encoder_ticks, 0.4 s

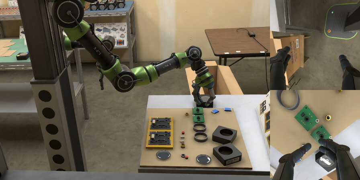R joints -26 25 79 -34 -84 -120, 615 -25 997, -1 0 -100, -81 58 1, 19, tips 0 -19 146, 12 17 146, -12 17 147. L joints 0 -57 145 0 -108 0, 137 221 981, 34 0 -94, -94 0 -34, 126, tips 0 75 145, 12 -74 147, -12 -74 147. Torso joints 761. Base. Camera 489 -1396 1762, -13 88 -45, 99 11 -6
1750,2331,2942,1656,1096,679,19,0,-19,146,12,17,146,-12,17,147,2050,1402,3694,2048,818,2044,126,0,75,145,12,-74,147,-12,-74,147,761,0,0,2048

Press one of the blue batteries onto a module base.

1765,2461,2712,1611,1098,854,19,0,-19,146,12,17,147,-12,18,147,2049,1400,3694,2049,820,2045,126,0,75,145,12,-74,147,-12,-74,147,761,0,0,2048
